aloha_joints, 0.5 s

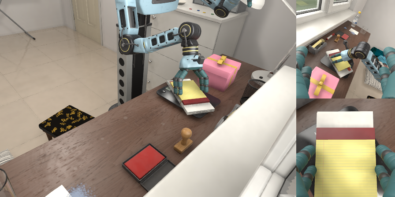R joints 16 10 -7 106 -4 -98 125, 538 -287 57, 41 -24 -88, -50 -87 0, 92, tips 19 -54 132, 19 54 131, -19 58 130, -19 -57 130. L joints 52 31 -28 114 -94 66 -82, 490 3 379, 28 -90 -33, -85 -39 36, 112, tips 19 66 131, 19 -66 131, -19 -66 131, -19 66 131. Torso joints 686. Camera 864 -903 485, -54 61 -58, 71 70 7
[0.902, 0.545, -0.486, 1.983, -1.636, 1.160, -1.426, 1.00, 0.019, 0.066, 0.131, 0.019, -0.066, 0.131, -0.019, -0.066, 0.131, -0.019, 0.066, 0.131, 0.287, 0.182, -0.127, 1.844, -0.078, -1.710, 2.180, 0.82, 0.019, -0.054, 0.132, 0.019, 0.054, 0.131, -0.019, 0.058, 0.130, -0.019, -0.057, 0.130, 0.686]

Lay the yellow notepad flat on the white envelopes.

[0.902, 0.545, -0.486, 1.982, -1.636, 1.160, -1.426, 1.00, 0.019, 0.066, 0.131, 0.019, -0.066, 0.131, -0.019, -0.066, 0.131, -0.019, 0.066, 0.131, 0.288, 0.183, -0.126, 1.849, -0.073, -1.715, 2.171, 1.00, 0.019, -0.074, 0.127, 0.019, 0.074, 0.127, -0.019, 0.061, 0.133, -0.019, -0.060, 0.133, 0.686]
